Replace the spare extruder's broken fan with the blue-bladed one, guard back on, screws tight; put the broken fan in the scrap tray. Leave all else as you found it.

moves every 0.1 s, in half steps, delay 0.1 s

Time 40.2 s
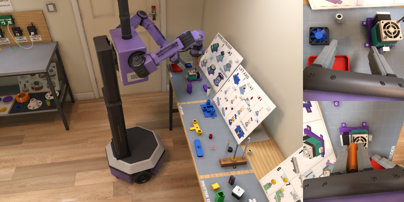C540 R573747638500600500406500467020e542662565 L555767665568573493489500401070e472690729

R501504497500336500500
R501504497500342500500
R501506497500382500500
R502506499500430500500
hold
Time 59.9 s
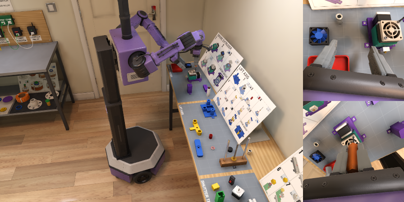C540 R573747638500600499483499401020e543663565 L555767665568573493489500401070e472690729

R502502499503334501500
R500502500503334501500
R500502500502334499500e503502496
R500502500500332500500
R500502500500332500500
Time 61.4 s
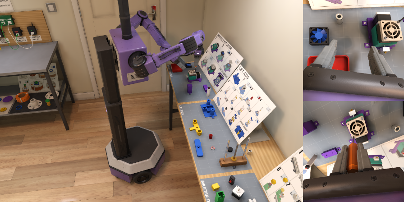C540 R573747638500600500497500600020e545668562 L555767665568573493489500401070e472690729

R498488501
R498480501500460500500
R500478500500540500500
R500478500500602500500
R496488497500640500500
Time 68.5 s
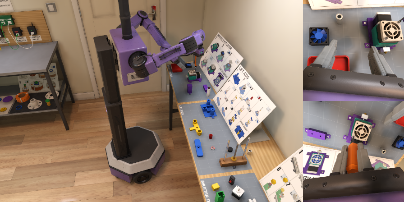C540 R573745638500600500450500587020e545667562 L555767665568573493489500401070e472690729

R499498498500658500500e496490505
R500500500500664500500
R500502500500666500500
R500500500500666500500
R500500500500666500500
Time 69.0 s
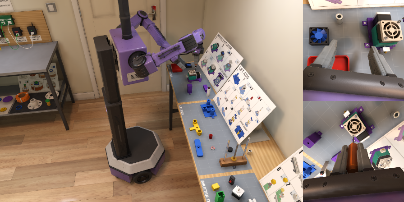C540 R573744638500600500547500588020e544665562 L555767665568573493489500401070e472690729

R500500500500666500500
R500502500500666500500
R500502500500666500500e495490503
R499500498500666500500
R499500498500666500500
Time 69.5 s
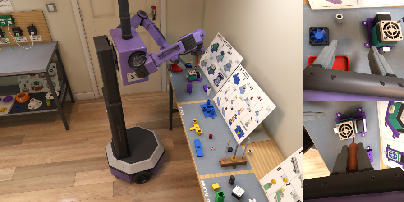C540 R573745638500600500600500497020e544665563 L555767665568573493489500401070e472689729

R499500498500668500500
R500500500500668500500
R500500500499668498500
R500502500500666500500e491486509
R498502501500666500500
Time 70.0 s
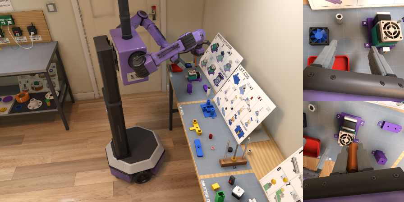C540 R573745638500600500542500409020e543663563 L555767665568573493489500401070e472689729

R498500501500666500500
R498500501498666501500
R500500500498666501500
R502500499498668501500
R499502498500668500500
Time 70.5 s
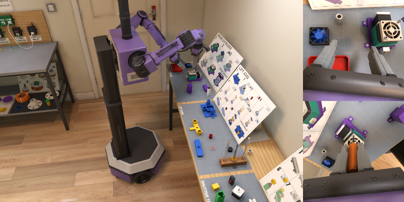C540 R573745638500600500437500422020e542661565 L555767665568573493489500401070e472689729

R500500500500660500500
R500500500500618500500
R500500500
hold
R500500500500510500500
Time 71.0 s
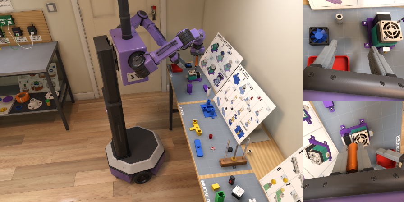C540 R573745638500600500400500503020e541660566 L555767665568573493489500401070e472689729

hold
hold
hold
R499506498
R499512498
R499512498500488500500
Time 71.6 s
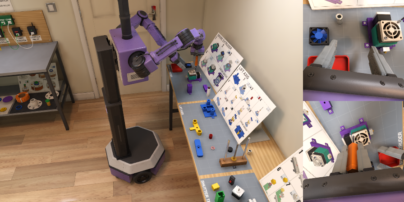C540 R573745638500600500400500508020e541660567 L555767665568573493489500401070e472689729

R500508500500472500500
R500504500500434500500
R500502500500398500500
R500502500500370500500e504506495
R500502500500356500500
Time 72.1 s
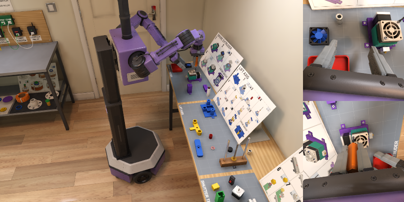C540 R573747638500600500402500481020e542661566 L555767665568573493489500401070e472689729

R499502498500350500500
R500502500500348500500
R500502500500348500500
R500502500500348500500
R500502500500348500500
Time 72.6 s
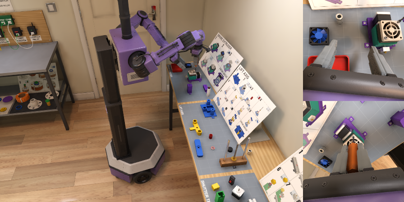C540 R573747638500600500461499408020e543663565 L555767665568573493489500401070e472689729

R500502500500348500500
R500502500501348502500
R502502499501348502500e503506494
R502502499501348502500
R500502500503348501500
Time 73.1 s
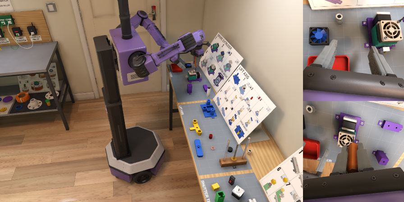C540 R573747638500600499558499418020e544665564 L555767665568573493489500401070e472689729

R500502500502348499500
R500500500502356499500
R500492500500404500500
R500484500500464500500
R500482500500538500500
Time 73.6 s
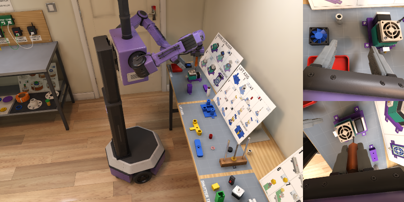C540 R573747637500600500600500500020e544666563 L555767665568573493489500401070e472689729

R500480500500594500500
R498484501500628500500e493486504
R497496499500644500500e492486507
R500502500500648500500
R500502500500650500500
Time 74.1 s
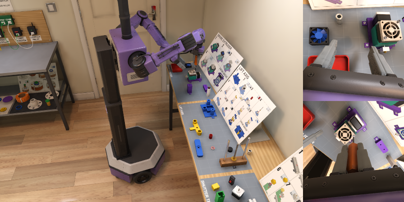C540 R573744638500600500587500450020e544664563 L555767665568573493489500401070e472689729

R500502500500652500500
R499502498500652500500
R499502498500652500500
R500502500500652500500
R500502500498652501500
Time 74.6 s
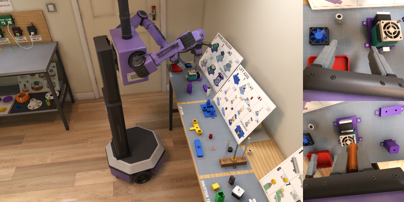C540 R573745637500600500504500400020e543662564 L555767665568573493489500401070e472689729

R500502500498652501500e491488512
R500500500500652500500
R498500501500652500500
R500500500500652500500
R500502500500644500500
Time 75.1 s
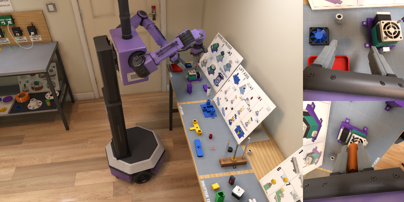C540 R573745638500600500417500444020e542660565 L555767665568573493489500401070e472689729

R500502500500606500500
R500500500500562500500
hold
R500498500500510500500
hold
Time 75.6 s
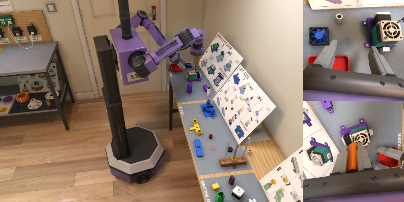C540 R573745638500600500400500506020e541659566 L555767665568573493489500401070e472689729

hold
hold
R499506498
R499512498500498500500
R499514498500488500500
R500508500500472500500
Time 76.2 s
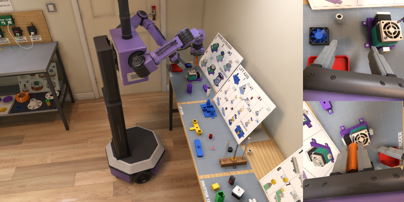C540 R573746638500600500400500508020e541660567 L555767665568573493489500401070e472689729

R500504500500430500500
R500504500500390500500
R499504498500356500500
R499504498500342500500e506510494
R499504498500334500500
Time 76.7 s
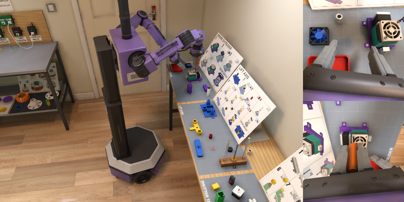C540 R573747638500600500408500461020e542661566 L555767665568573493489500401070e472689729

R500504500500332500500
R500504500500332500500
R500504500500332500500
R500504500500332500500
R500504500500332500500
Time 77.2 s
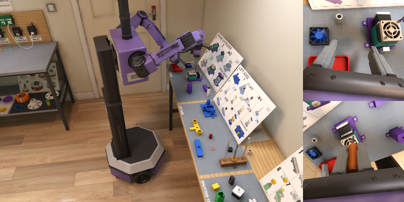C540 R573747638500600500493500400020e543663564 L555767665568573493489500401070e472690729

R500504500500332500500e504506495
R500504500500332500500
R500504500501332502500
R500504500501332502500
R500504500501332502500
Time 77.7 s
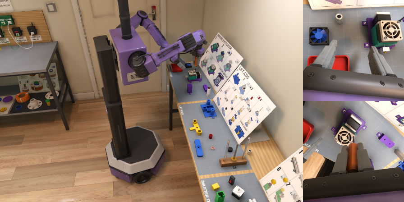C540 R573747638500600500586499450020e544665564 L555767665568573493489500401070e472689729

R500504500501332502500
R500504500501332502500
R500504500500332500500
R500504500500332500500
R500504500500332500500e500502500
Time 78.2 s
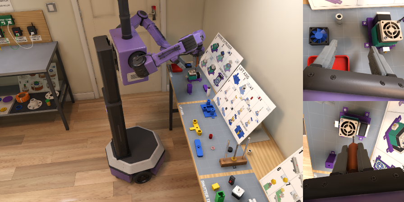C540 R573746637500600500583500555020e545666563 L555767665568573493489500401070e472689729

R500504500501332502500
R500504500500332500500
R500504500500332500500
R500504500500340500500
R500504500500380500500
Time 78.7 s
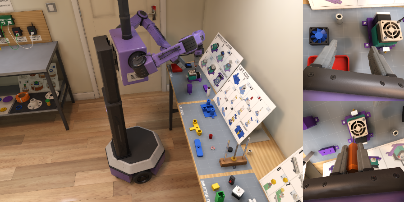C540 R573746638500600500488500599020e545667562 L555767665568573493489500401070e472690729

hold
hold
hold
hold
R500504500498498501500
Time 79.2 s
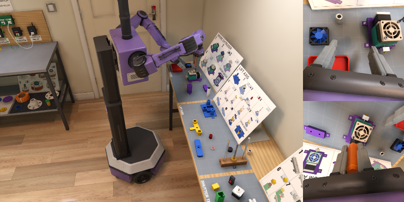C540 R573746638500600500440500580020e545668562 L555767665568573493489500401070e472690729

hold
hold
hold
R501504497500500500500
R502504495
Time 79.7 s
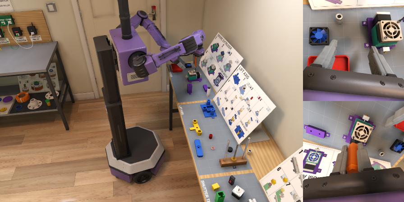C540 R573746638500600500439500579020e545668562 L555767665568573493489500401070e472690729

R499504498
R497502504
R496498505
R496494505
R498490501
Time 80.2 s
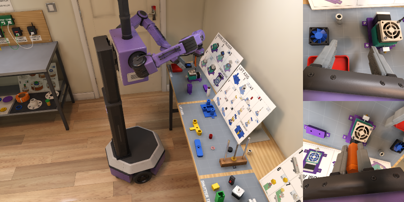C540 R573746638500600500439500580020e545668562 L555767665568573493489500401070e472690729

R500486500
R501488497
hold
hold
hold
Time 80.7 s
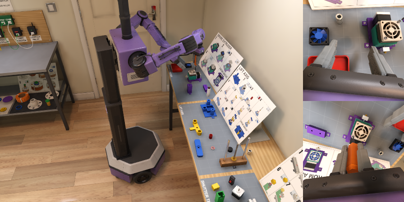C540 R573745638500600500439500580020e545667562 L555767665568573493489500401070e472690729

R498496501500550500500
R496494505500600500500
R487494510500642500500e494490510
R481496515500658500500e492488514
R475498521500664500500
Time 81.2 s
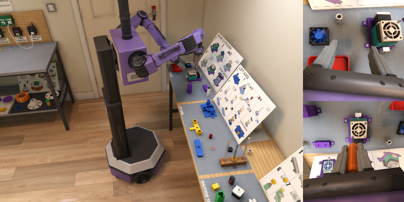C540 R572744639500600500484500599020e545666562 L555767665568573493489500401070e472690729

R471498526500666500500
R471500526500668500500
R470500524500668500500
R473500522500668500500
R476500518500668500500e491490517
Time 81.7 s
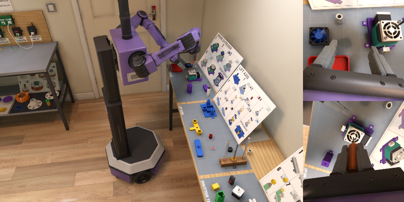C540 R566744643500600500581500558020e543665566 L555767665568573493489500401070e472690729

R478500517500668500500e489488518
R481500515500668500500
R485500511500670500500
R490498508500670500500
R493498504500668500500
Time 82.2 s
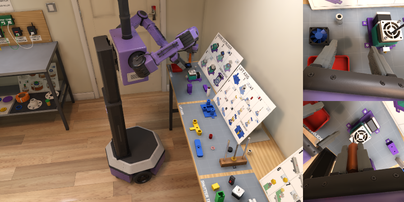C540 R563744646500600500588500452020e541663569 L555767665568573493489500401070e472690729

R497498502500668500500
R498500501500668500500e490486510
R500500500500668500500
R500502500498668501500
R500504500498668501500
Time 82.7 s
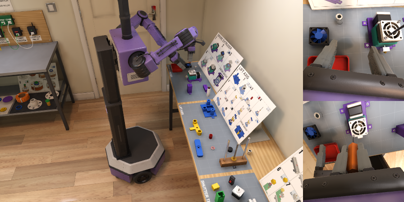C540 R562744647500600501494501400020e540661570 L555767665568573493489500401070e472690729

R500508500498670501500
R500510500500670500500
R500510500499670498500
R500510500500660500500e489488513
R498506501500618500500
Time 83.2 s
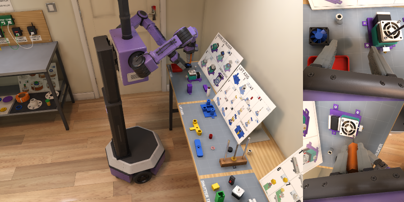C540 R562746647500600500407500462020e538660572 L555767665568573493489500401070e472690729

R500504500500570500500
hold
hold
hold
hold
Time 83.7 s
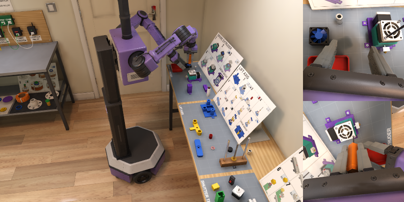C540 R562746647500600500400500502020e537658574 L555767665568573493489500401070e472689729

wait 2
R499504498
R499510498
R499510498500490500500
R500506500500472500500
R500502500500430500500
R500502500500388500500
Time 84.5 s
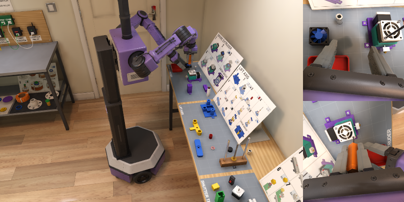C540 R562747647500600500400500498020e537659574 L555767665568573493489500401070e472689729

R500502500500356500500
R500502500500340500500
R502502499500334500500
R500500500500340500500
R500500500502382499500
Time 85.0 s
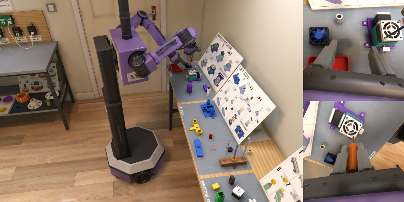C540 R562748647500600500438500422020e540662572 L555767665568573493489500401070e472689729

R502500499502430499500
hold
hold
hold
hold
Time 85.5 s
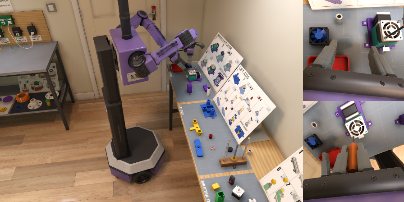C540 R562748646500600500485500401020e541663571 L555767665568573493489500401070e472689729

R500500500500450500500e498498501
R500500500500400500500
R500500500500358500500
R500500500500340500500
R500500500502334499500
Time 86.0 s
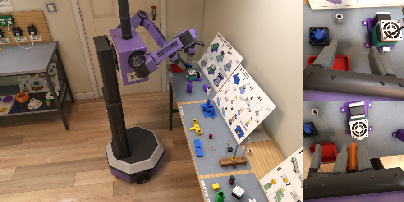C540 R562748647500600500524500403020e541663571 L555767665568573493489500401070e472689729

R500500500502332499500
R500500500502332499500
R501500502500332500500e502504499
R501500502500332500500
R501500502500332500500
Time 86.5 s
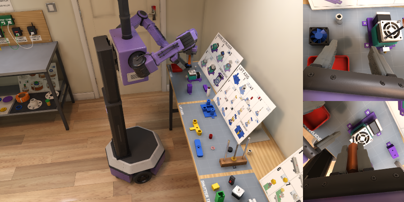C540 R562748646500600500598500478020e542665570 L555767665568573493489500401070e472689729

R501500502501332502500
R500500500501332502500
R500500500501332502500
R500500500503332501500
R500500500500332500500
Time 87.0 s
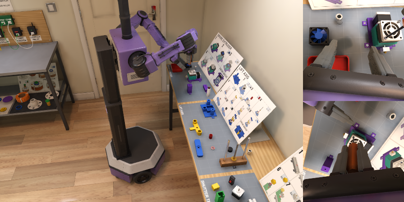C540 R562748646500600500562500578020e543666569 L555767665568573493489500401070e472689729

R500500500500332500500e501502502
R500500500500332500500
R500498500500340500500
R500490500
R500480500500458500500
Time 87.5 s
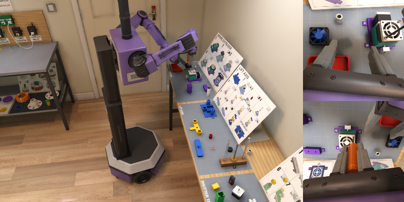C540 R562748647500600500457500590020e543667569 L555767665568573493489500401070e472689729

R500478500500538500500
R500478500500596500500 L499498498
R499478498500634500500
R496488497499648498500e495488503
R499502498500654500500e495492503
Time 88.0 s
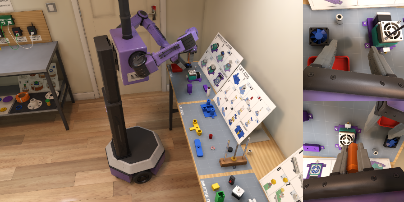C540 R562745647500600500472500596020e543666568 L555767665568573493489500401070e472689729

R501504502500654500500
R501502502500656500500
R499500498500656500500
R497500499500658500500
R499502498500658500500
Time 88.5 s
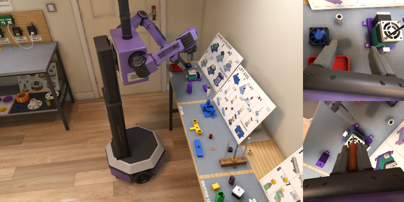C540 R562745647500600500568500574020e542665569 L555767665568573493489500401070e472690729

R500502500500658500500e495490503
R500502500500656500500
R500500500500656500500
R499500498500656500500
R500500500500658500500
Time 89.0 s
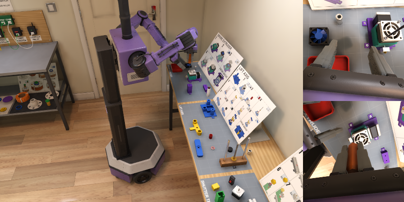C540 R562745647500600500598500478020e541664570 L555767665568573493489500401070e472689729

R500500500500658500500e492488507
R500500500500658500500
R500500500499658498500
R497500499500658500500
R497500499500656500500
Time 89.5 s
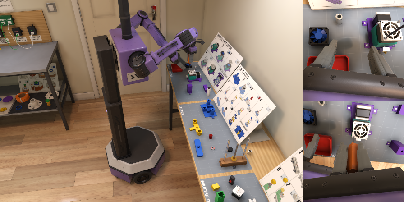C540 R562745647500600500529500404020e540662570 L555767665568573493489500401070e472689729

R499500498500656500500
R500502500498656501500e489488509
R500502500498658501500
R500500500500658500500
R500500500500658500500
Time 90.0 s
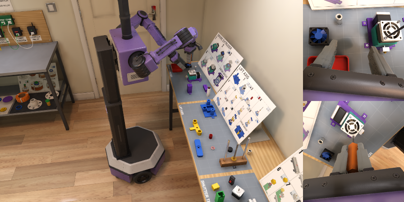C540 R562746647500600500432500427020e539660572 L555767665568573493489500401070e472689729

R500500500500650500500
R500500500500612500500
hold
R500500500500528500500
hold
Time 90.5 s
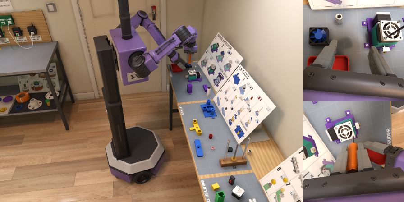C540 R562746647500600500400500505020e537658573 L555767665568573493489500401070e472689729

hold
hold
R500506500e497498504
R500512500e498502505
R500512500500488500500e500504504
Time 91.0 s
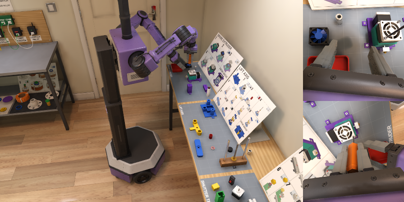C540 R562746647500600500400500509020e537658574 L555767665568573493489500401070e472689729

R500508500500472500500e503506501
R500504500500432500500e504506495
R500502500500394500500
R499502498500366500500
R499502498500352500500
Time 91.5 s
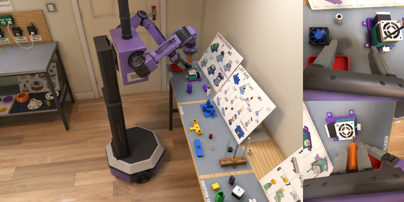C540 R562748647500600500404500473020e538659574 L555767665568573493489500401070e472689729

R499502498500346500500
R502502499500344500500 L500500500
R502502499501342502500
R502502499500342500500
R501502497500342500500e507508492
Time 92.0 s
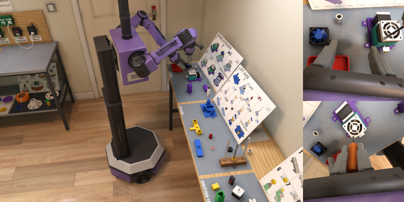C540 R562748647500600500474500404020e540662572 L555767665568573493489500401070e472689729

R502502499502344499500
R502502499500342500500
R502502499500342500500
R500502500500342500500
R502502499500344500500
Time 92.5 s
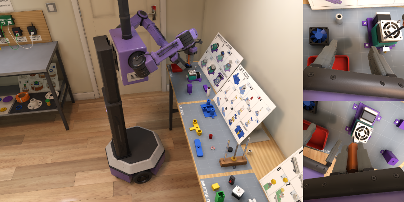C540 R562748646500600500571500429020e541664571 L555767665568573493489500401070e472689729

R500502500500344500500e503506496
R500502500501342502500
R501502502501342502500
R501502502501342502500
R500502500501342502500
